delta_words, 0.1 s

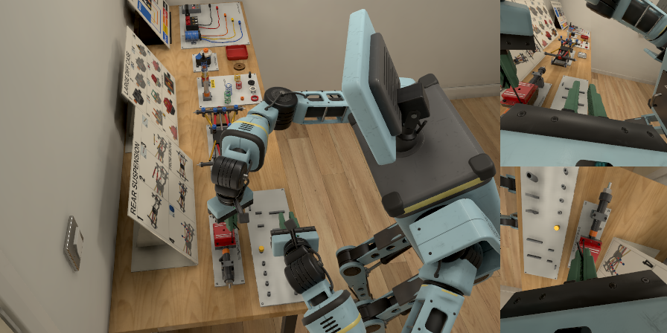R -46 994 716, 0 100 0, -80 0 -60, 2. L 100 959 715, -13 28 95, 99 1 13, 16. Base. Camera 1147, 0 73 68, 100 0 0

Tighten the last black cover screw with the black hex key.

R right 0 ccw 28 close 2 L right 0 B500500500
